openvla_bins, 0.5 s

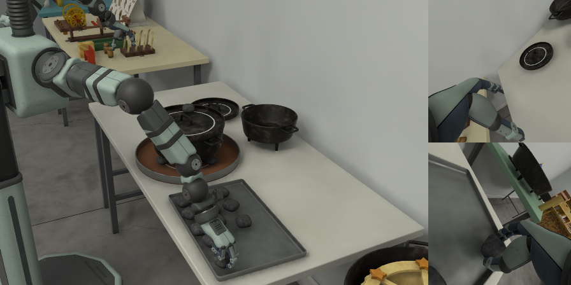R 26 310 1353, 0 89 46, 68 34 -65, 39, tips 12 12 104, 20 64 105, 5 64 105, -8 34 51. L -382 -407 2131, 0 88 47, -77 30 -56, 81, tips 12 10 103, 20 -88 105, 5 -90 106, -9 -34 55. Base. Camera 1675, 0 -89 -46

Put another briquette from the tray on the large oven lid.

107 54 158 128 90 108 78 128 128 128 128 128 128 128 128 128 128 128 127 128 128 128 128 128 128 255 128 128 128 128 128 128 128 128 128 128 128 128 128 128 128
